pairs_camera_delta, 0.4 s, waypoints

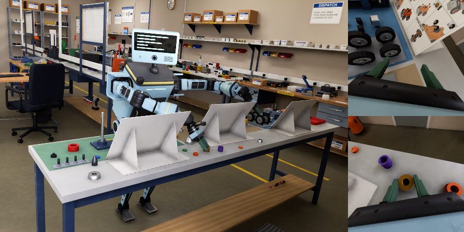R 196 192 1717, 57 82 -6, -38 20 -90, 39. L 677 -37 2312, 61 74 28, 13 25 -96, 84. Base. Camera 1438, 9 -96 -25

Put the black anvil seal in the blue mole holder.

R: position x=-4 y=-24 z=-8 rotation rx=+0.2 ry=+0.0 rz=-0.1 grip=-10 | L: position x=+0 y=-1 z=-1 | base forward=-1 left=+0 turn_left=+0.0
